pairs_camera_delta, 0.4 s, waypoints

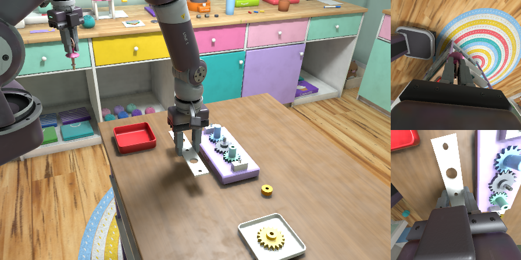R -22 49 905, -4 84 54, 93 -17 33, 37. L -400 -266 1096, -2 84 54, 61 -42 67, 14. Base. Camera 594, 3 -84 -54

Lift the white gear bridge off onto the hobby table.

R: position x=-1 y=+39 z=+26 rotation rx=+0.2 ry=+0.1 rz=-0.1 grip=-10 | L: position x=+0 y=+0 z=+1 grip=-6
